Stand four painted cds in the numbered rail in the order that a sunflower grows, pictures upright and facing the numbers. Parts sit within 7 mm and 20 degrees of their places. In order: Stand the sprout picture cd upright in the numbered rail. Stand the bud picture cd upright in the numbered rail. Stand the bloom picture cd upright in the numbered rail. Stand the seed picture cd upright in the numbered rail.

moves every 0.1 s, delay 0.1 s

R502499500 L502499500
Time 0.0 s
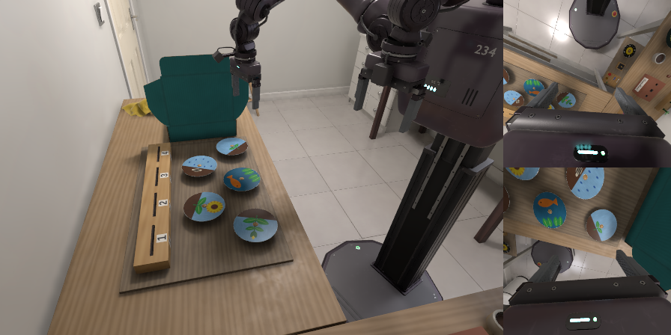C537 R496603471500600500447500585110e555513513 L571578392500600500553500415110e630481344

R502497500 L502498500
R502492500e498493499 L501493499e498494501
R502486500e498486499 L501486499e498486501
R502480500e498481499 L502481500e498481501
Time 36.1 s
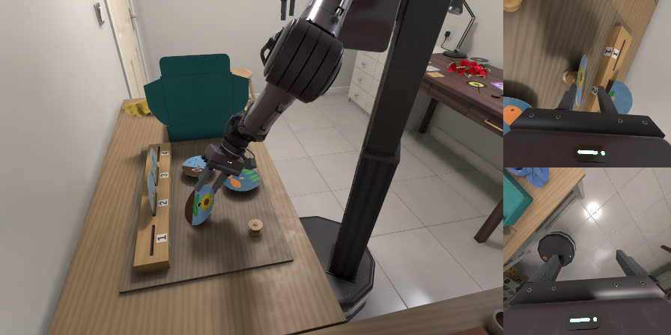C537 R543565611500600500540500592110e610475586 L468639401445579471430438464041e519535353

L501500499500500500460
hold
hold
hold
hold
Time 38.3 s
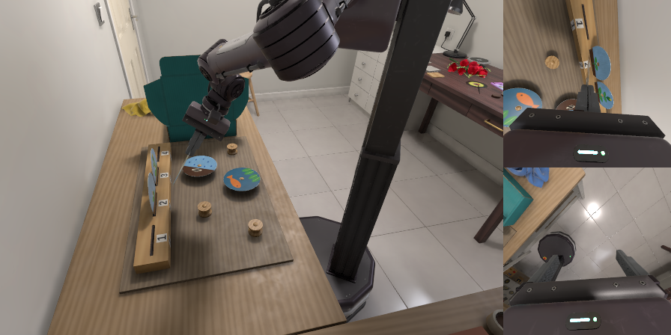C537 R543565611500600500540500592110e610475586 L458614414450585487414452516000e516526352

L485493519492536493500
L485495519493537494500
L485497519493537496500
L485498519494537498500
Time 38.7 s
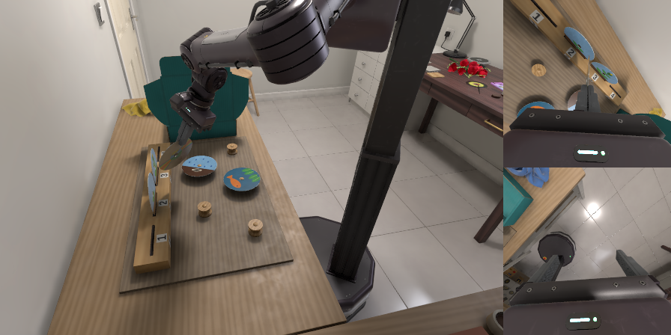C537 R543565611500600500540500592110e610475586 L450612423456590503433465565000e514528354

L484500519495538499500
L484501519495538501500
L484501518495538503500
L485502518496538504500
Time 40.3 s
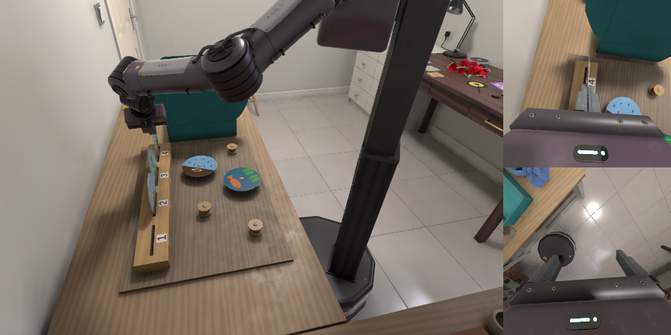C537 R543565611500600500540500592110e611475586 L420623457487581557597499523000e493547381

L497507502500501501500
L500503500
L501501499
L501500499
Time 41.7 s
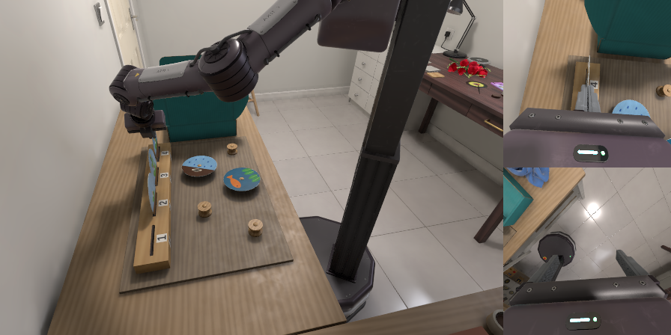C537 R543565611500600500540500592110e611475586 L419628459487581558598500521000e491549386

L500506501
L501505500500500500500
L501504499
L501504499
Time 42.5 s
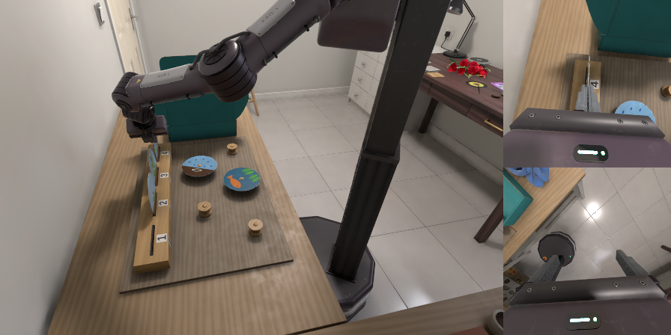C537 R543565611500600500540500592110e611475586 L419633460488581558598500521000e490550389

hold
hold
hold
hold
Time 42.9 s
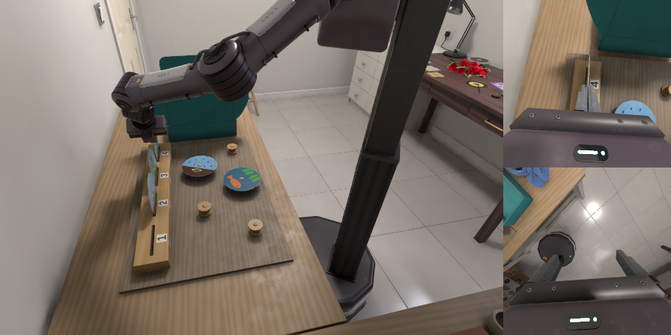C537 R543565611500600500540500592110e610475586 L419633460488581557598500521000e490550389

hold
L501499499500500500518
hold
hold
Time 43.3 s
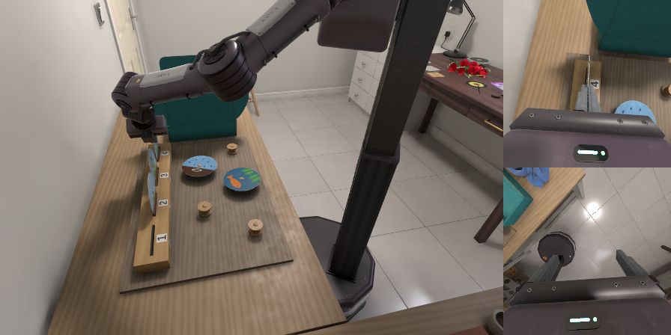C537 R543565611500600500540500592110e611475586 L419633460488581557598500521000e490550389

hold
hold
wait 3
L502497498500500500522
L504493497
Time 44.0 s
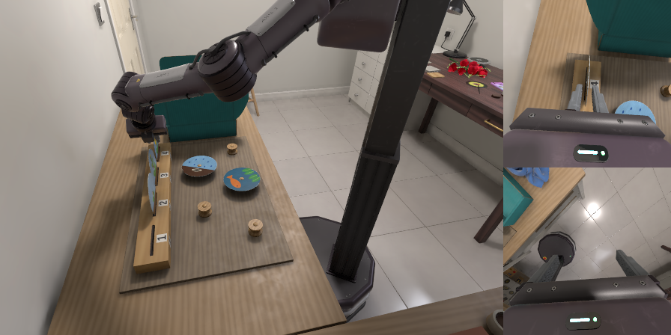C537 R543565611500600500540500592110e611475586 L419633460488581557598500521019e490550389

L509488496499499501500
L514485495498498501500
L520488496494496502500
L524494498490494503500
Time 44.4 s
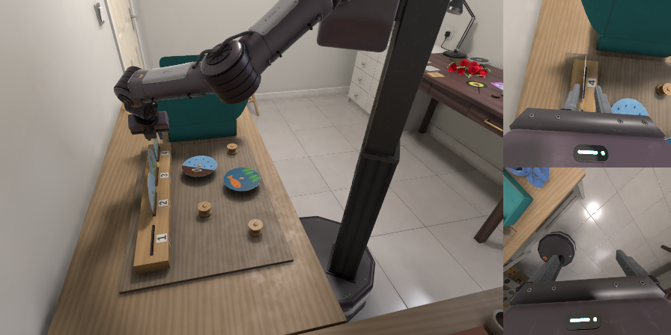C537 R543565611500600500540500592110e611475586 L422629458486582556598501522035e493549383

L528499500488491504500
L529502501486490505500
L529505502485489506500
L527506502485489506500
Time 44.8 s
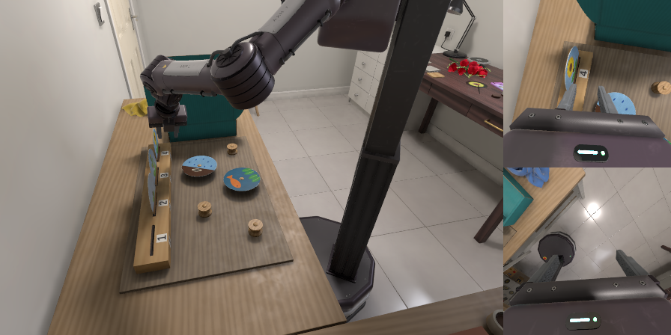C537 R543565611500600500540500592110e611475586 L433628458475589538594512533041e498548376

L527507502486489506500
L526507502486489506500
L526508502485489506500
L525508502485489507500
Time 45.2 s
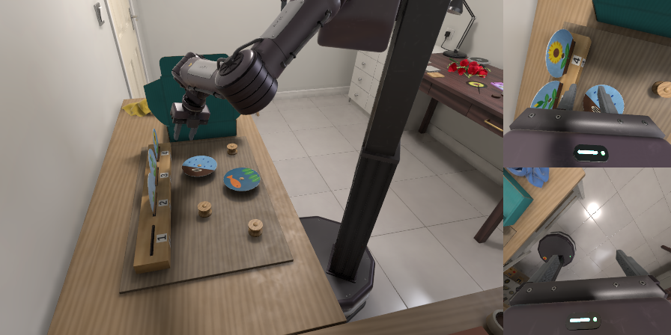C537 R543565611500600500540500592110e610475586 L445631459462592512585529544041e499553379

L525509502486489508500
L524509501486489508500
L524510501486490507500
L525511501486490508500
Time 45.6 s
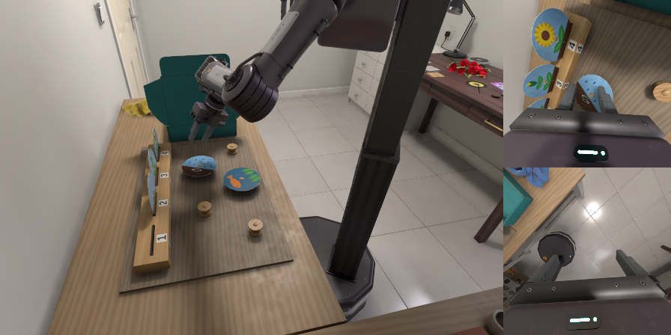C537 R543565611500600500540500592110e610475586 L456635460452587486573548549041e502563391

L526512501486489508500
L525513501486490508500
L519512500489492507500
L513511499493495505500
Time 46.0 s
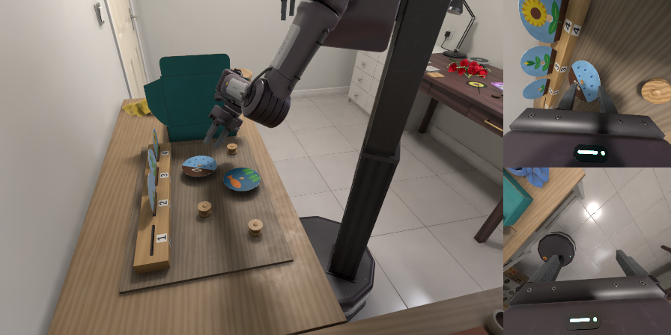C537 R543565611500600500540500592110e610475586 L467640462446575461558566547041e510574405

L507508498
L502504498499499501500
hold
hold
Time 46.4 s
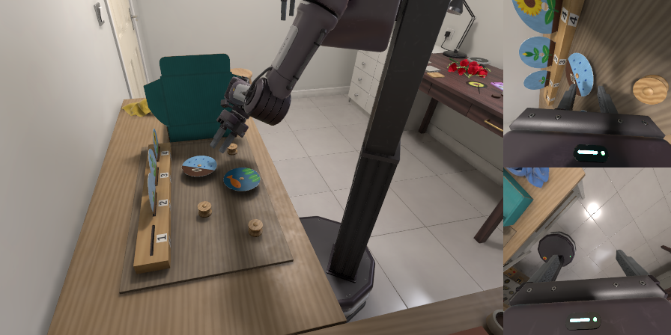C537 R543565611500600500540500592110e610475586 L471644461445569453553572545041e511575409

hold
L496505495501499499500
L491511490
L488513488500499500500
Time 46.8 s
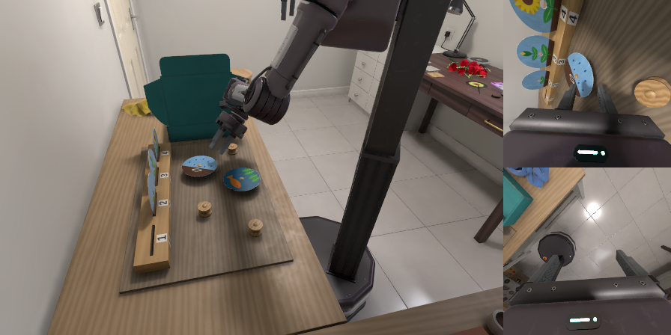C537 R543565612500600500540500592110e610475586 L469646460446570453552572546041e510575409

L488514488500499500500
L490513489
L492509491
L495502494
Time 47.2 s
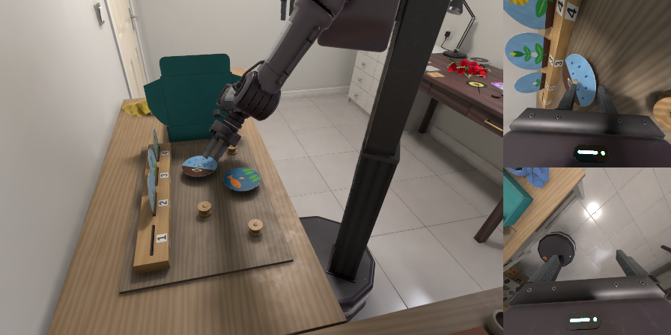C537 R543565611500600500540500592110e610475586 L464652456446570452552572546041e505572410

L498495496
L498489497
L498485496
L497482495
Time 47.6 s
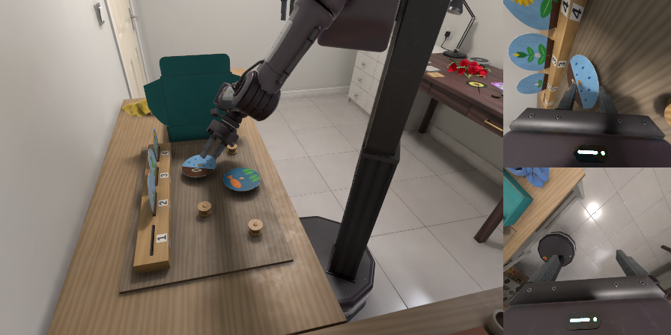C537 R543565611500600500540500592110e611475586 L462649455446570453552572546041e504571408

L495482494
L495485494
L496489494
L497494496
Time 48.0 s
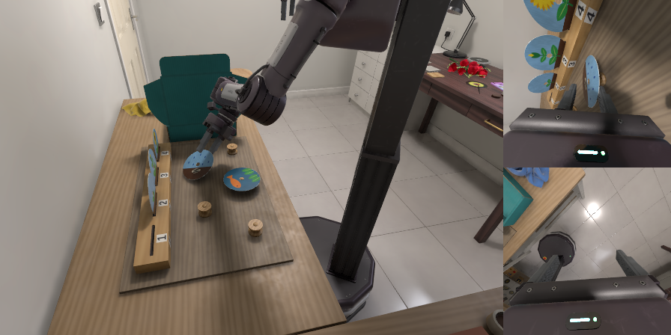C537 R543565611500600500540500592110e610475586 L460642453446570453552572546041e507572404

hold
hold
L501500499500500500460
hold
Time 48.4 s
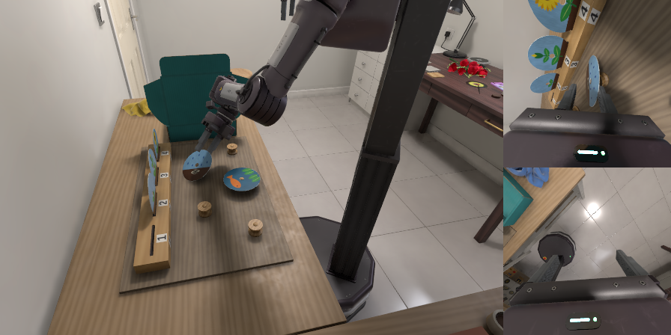C537 R543565611500600500540500592110e610475586 L460641452446570452552572546041e508572403

hold
hold
hold
hold
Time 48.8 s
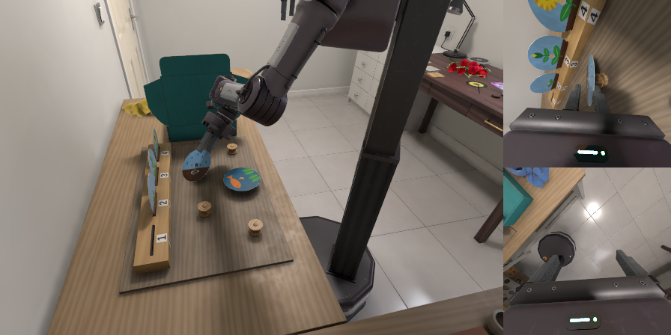C537 R543565611500600500540500592110e610475586 L460641452446570452552572546017e508572403

hold
hold
hold
hold
L501497499
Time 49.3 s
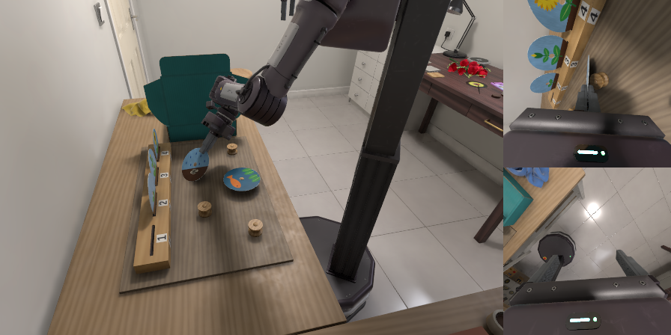C537 R543565611500600500540500592110e610475586 L460641452446570452552572546000e508572403

L501493498
L500483493501499500500
L497474485503496501500
L495472474507487504500e519502478
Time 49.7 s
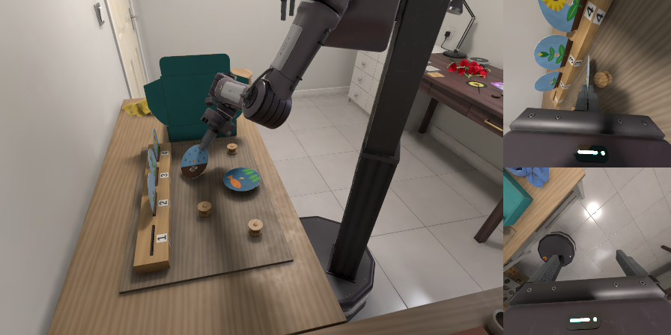C537 R543565612500600500540500592110e610475586 L459636450447570453552571548000e510573401

L493475465512478507500e521501476
L491481461514472509500
L491486462514469510500
L491489464514468510500
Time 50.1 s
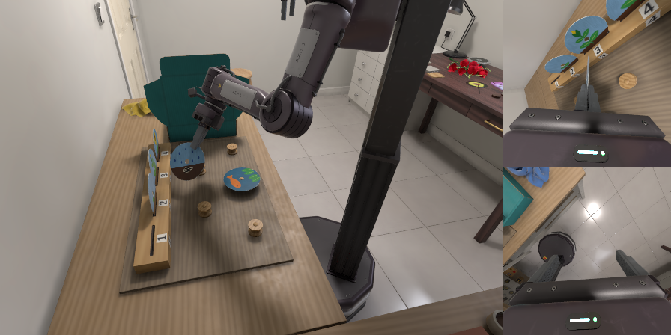C537 R543565611500600500540500592110e610475586 L456626436457574449523564574000e520574391

L492491465513467511500
L492493465511466511500
L492495465510466512500
L491496466508467512500
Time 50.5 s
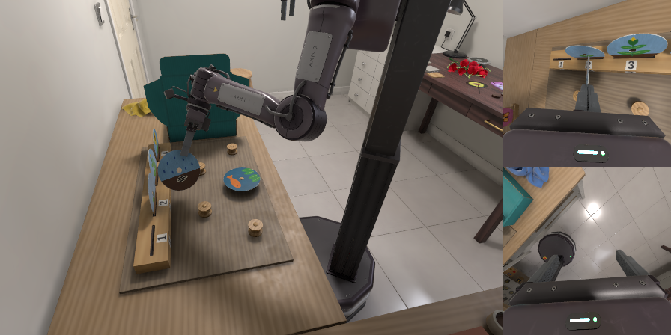C537 R543565611500600500540500592110e610475586 L451623420472579446471547583000e528576388

L491496466507467512500
L491497466506466512500
L491498466505465512500
L490499466503465512500
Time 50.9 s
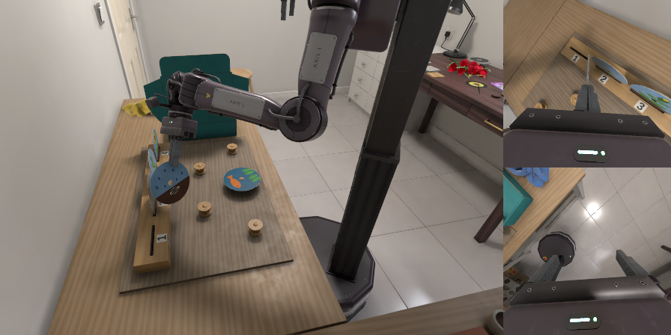C537 R543565611500600500540500592110e610475586 L447622406487581444425529560000e529576389

L490500465501466512500
L488500464500466512500
L488502465499467512500
L488504466498470511500
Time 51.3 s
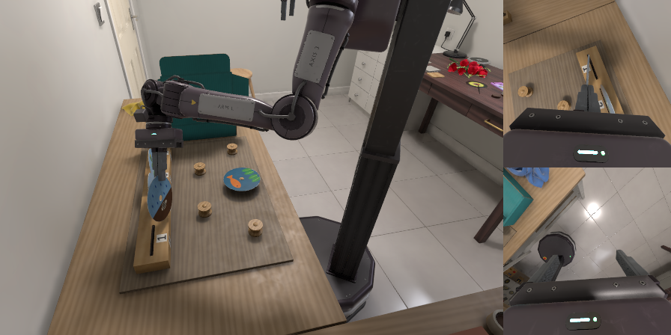C537 R543565611500600500540500592110e610475586 L441622391503582443402512513000e525575389

L489505468498475509500
L491507474499484506500
L494509482499493503500
L497507491
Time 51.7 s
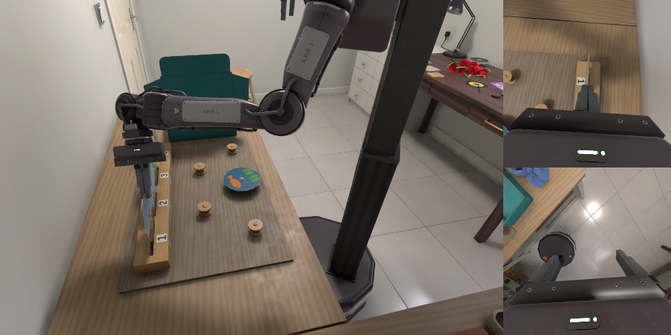C537 R543565611500600500540500592110e610475586 L436625378512581443402501480000e518572389

L500503497
L501500499500500500500
L501500500
hold
